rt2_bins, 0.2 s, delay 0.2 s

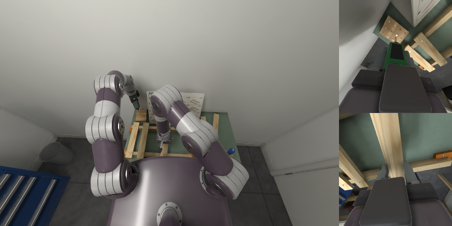R 299 33 99, 0 0 -100, -9 -100 0, 44. L 570 256 207, 0 0 -100, -89 -45 0, 46. Base. Camera 16 2 905, 56 0 -83, 0 -100 0

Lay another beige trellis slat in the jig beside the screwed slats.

0 132 150 120 128 127 130 162 128 128 128 128 128 128 156 128 128 128
